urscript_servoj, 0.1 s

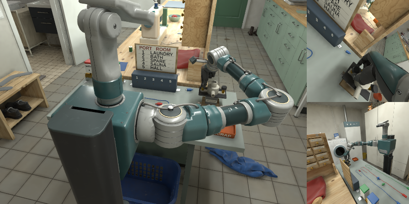R joints 88 65 -81 100 75 -64 26, 593 -269 1007, 0 0 -100, 98 20 0, 10, tips 16 30 124, 16 65 125, 6 43 65, -10 41 58, -21 41 53. Torso joints 662. Base. Camera -380 -223 1558, 80 18 -58, 22 -97 0
servoj([1.5419, 1.1382, -1.4106, 1.7487, 1.3098, -1.1183, 0.4545])
rq_move(230)
set_thumb([0.016, 0.030, 0.124])
set_index([0.016, 0.065, 0.125])
set_middle([0.006, 0.043, 0.065])
set_ring([-0.010, 0.041, 0.058])
set_little([-0.021, 0.041, 0.053])
set_torso([0.662])
set_base([0.000, 0.000, 0.0000])

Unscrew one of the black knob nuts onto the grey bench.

servoj([1.4971, 1.1259, -1.3476, 1.6019, 1.6484, -1.0865, -0.1754])
rq_move(255)
set_thumb([0.016, 0.041, 0.120])
set_index([0.018, 0.054, 0.121])
set_middle([0.006, 0.043, 0.064])
set_little([-0.021, 0.041, 0.052])
